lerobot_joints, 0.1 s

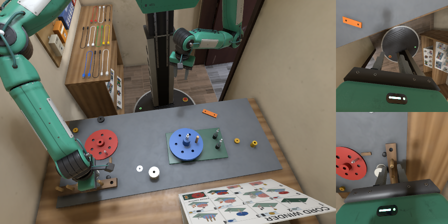R joints 74 42 -119 62 -81 49 -71, 638 -427 104, 0 1 -100, 100 1 0, 30. L joints 3 16 -62 127 11 -114 33, 245 28 182, 0 0 -100, -55 -83 0, 44. Torso joints 846. Base. Camera 878 -198 851, -54 14 -83, 24 97 0
{"right_j1.pos": 74.2, "right_j2.pos": 42.2, "right_j3.pos": -119.2, "right_j4.pos": 62.4, "right_j5.pos": -81.1, "right_j6.pos": 49.4, "right_j7.pos": -70.5, "right_grip.pos": 28, "left_j1.pos": 3.4, "left_j2.pos": 16.4, "left_j3.pos": -61.5, "left_j4.pos": 127.3, "left_j5.pos": 11.4, "left_j6.pos": -113.7, "left_j7.pos": 33.3, "left_grip.pos": 40, "t1.pos": 846.1, "forward.pos": 0.0, "left.pos": 0.0, "turn_left.pos": 0.0}

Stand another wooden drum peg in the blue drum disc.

{"right_j1.pos": 73.0, "right_j2.pos": 40.6, "right_j3.pos": -120.5, "right_j4.pos": 60.3, "right_j5.pos": -80.4, "right_j6.pos": 47.4, "right_j7.pos": -70.7, "right_grip.pos": 28, "left_j1.pos": 3.4, "left_j2.pos": 16.4, "left_j3.pos": -61.5, "left_j4.pos": 127.3, "left_j5.pos": 11.4, "left_j6.pos": -113.8, "left_j7.pos": 33.3, "left_grip.pos": 40, "t1.pos": 845.9, "forward.pos": -0.1, "left.pos": 0.1, "turn_left.pos": 0.0}
